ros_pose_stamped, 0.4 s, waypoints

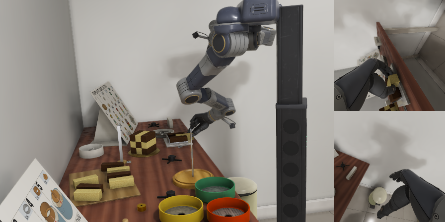R 319 -405 346, 12 5 -99, 29 -96 -2, 96, tips 15 -12 123, 21 106 124, 4 106 125, -13 107 122, -28 104 102. L 363 -178 36, 65 43 -63, -55 84 2, 28, tips 14 -25 124, 24 -67 125, 6 -69 125, -10 -42 59, -22 -40 54. Base. Camera -161 1474 515, 36 -91 -20, -93 -35 -7
right_pose: {position: {x: 0.3193, y: -0.4054, z: 0.3460}, orientation: {x: -0.987, y: -0.145, z: -0.062, w: 0.017}}
right_gripper: {position: 0.0960}
right_thumb: {thumb_x: 0.0149, thumb_y: -0.0121, thumb_z: 0.1231}
right_index: {index_x: 0.0211, index_y: 0.1056, index_z: 0.1242}
right_middle: {middle_x: 0.0039, middle_y: 0.1063, middle_z: 0.1253}
right_ring: {ring_x: -0.0126, ring_y: 0.1067, ring_z: 0.1216}
right_little: {little_x: -0.0282, little_y: 0.1044, little_z: 0.1022}
left_pose: {position: {x: 0.3628, y: -0.1777, z: 0.0360}, orientation: {x: -0.254, y: 0.865, z: 0.130, w: 0.412}}
left_gripper: {position: 0.0282}
left_thumb: {thumb_x: 0.0139, thumb_y: -0.0247, thumb_z: 0.1242}
left_index: {index_x: 0.0238, index_y: -0.0673, index_z: 0.1254}
left_middle: {middle_x: 0.0061, middle_y: -0.0685, middle_z: 0.1249}
left_ring: {ring_x: -0.0104, ring_y: -0.0416, ring_z: 0.0588}
left_little: {little_x: -0.0216, little_y: -0.0403, little_z: 0.0538}
base: {forward: 0.0000, left: 0.0000, turn_left: 0.000}

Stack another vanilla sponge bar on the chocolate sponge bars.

right_pose: {position: {x: 0.3190, y: -0.4058, z: 0.3459}, orientation: {x: -0.987, y: -0.145, z: -0.062, w: 0.017}}
right_thumb: {thumb_x: 0.0149, thumb_y: -0.0120, thumb_z: 0.1231}
left_pose: {position: {x: 0.3284, y: -0.1853, z: 0.0378}, orientation: {x: -0.254, y: 0.865, z: 0.130, w: 0.412}}
left_gripper: {position: 0.0407}
left_thumb: {thumb_x: 0.0148, thumb_y: -0.0185, thumb_z: 0.1242}
left_index: {index_x: 0.0238, index_y: -0.0753, index_z: 0.1254}
left_middle: {middle_x: 0.0061, middle_y: -0.0745, middle_z: 0.1249}
left_ring: {ring_x: -0.0104, ring_y: -0.0406, ring_z: 0.0638}
left_little: {little_x: -0.0216, little_y: -0.0403, little_z: 0.0558}
base: {forward: -0.0001, left: 0.0001, turn_left: 0.000}
